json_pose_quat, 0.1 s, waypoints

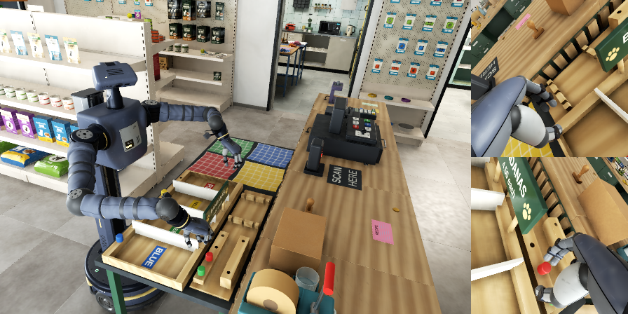R 655 -315 117, 0 0 -100, 68 73 0, 42, tips 15 18 124, 24 75 125, 7 76 125, -9 40 66, -21 39 59. L 583 148 178, 0 0 -100, -99 12 0, 30, tips 15 -24 125, 24 -69 126, 6 -69 126, -10 -40 66, -21 -39 60. Base. Camera 1057 -1026 929, -31 82 -49, 92 39 5
{"right": {"position": [0.655, -0.315, 0.117], "rotation": [0.002, -0.366, -0.930, 0.000], "gripper": 0.042, "thumb": [0.015, 0.018, 0.124], "index": [0.024, 0.075, 0.125], "middle": [0.007, 0.076, 0.125], "ring": [-0.009, 0.040, 0.066], "little": [-0.021, 0.039, 0.059]}, "left": {"position": [0.583, 0.148, 0.178], "rotation": [0.001, 0.663, -0.749, -0.002], "gripper": 0.030, "thumb": [0.015, -0.024, 0.125], "index": [0.024, -0.069, 0.126], "middle": [0.006, -0.069, 0.126], "ring": [-0.010, -0.040, 0.066], "little": [-0.021, -0.039, 0.060]}, "base": [0.000, 0.000, 0.000]}

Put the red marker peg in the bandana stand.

{"right": {"position": [0.691, -0.301, 0.098], "rotation": [-0.001, -0.386, -0.923, 0.002], "ring": [-0.010, 0.040, 0.066], "little": [-0.022, 0.039, 0.059]}, "left": {"position": [0.584, 0.149, 0.178], "rotation": [0.002, 0.660, -0.751, -0.001], "gripper": 0.029, "thumb": [0.015, -0.025, 0.125], "index": [0.024, -0.068, 0.126], "ring": [-0.010, -0.041, 0.065], "little": [-0.022, -0.040, 0.059]}, "base": [0.000, 0.000, 0.001]}
